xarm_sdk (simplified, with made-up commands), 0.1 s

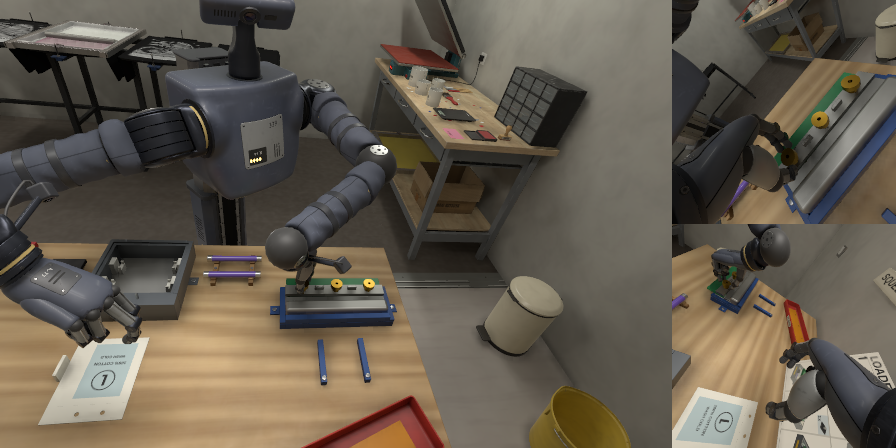R 326 -463 200, 0 0 -100, 80 60 1, 62, tips 15 8 125, 24 86 125, 6 86 125, -10 40 66, -22 39 60. L 379 -96 70, -1 0 -100, 50 -86 0, 26, tips 16 -26 124, 24 -67 125, 7 -68 125, -10 -43 56, -22 -42 51. Base. Camera 733 -495 670, -46 64 -61, 74 66 13
right.set_servo_cartesian([325.9, -463.3, 199.9, 179.7, 0.0, 127.1])
right.set_gripper_position(553)
right.move_thumb(15.2, 8.2, 124.6)
right.move_index(24.2, 85.6, 125.5)
right.move_middle(6.5, 85.8, 125.0)
right.move_ring(-10.1, 39.9, 65.7)
right.move_little(-21.6, 38.8, 59.7)
left.set_servo_cartesian([378.6, -96.4, 69.8, 179.9, 0.4, 30.2])
left.set_gripper_position(230)
left.move_thumb(16.2, -26.3, 124.3)
left.move_index(24.3, -66.8, 125.2)
left.move_middle(6.8, -67.9, 124.8)
left.move_ring(-10.1, -43.3, 55.7)
left.move_little(-21.8, -41.8, 50.7)
base.move(0.0, 0.0, 0.0)

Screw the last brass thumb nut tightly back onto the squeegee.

right.set_servo_cartesian([326.4, -462.9, 199.9, 179.7, 0.0, 127.1])
right.set_gripper_position(556)
right.move_thumb(15.2, 8.5, 124.6)
right.move_index(24.1, 85.7, 125.5)
right.move_middle(6.5, 86.0, 125.0)
right.move_ring(-10.4, 40.0, 65.4)
right.move_little(-21.3, 38.8, 59.8)
left.set_servo_cartesian([379.9, -95.4, 69.4, 179.9, 0.4, 58.5])
left.set_gripper_position(298)
left.move_thumb(15.8, -22.7, 124.3)
left.move_index(24.2, -71.2, 125.2)
left.move_middle(6.8, -70.5, 124.8)
left.move_ring(-10.0, -41.8, 59.2)
left.move_little(-21.8, -40.3, 54.2)
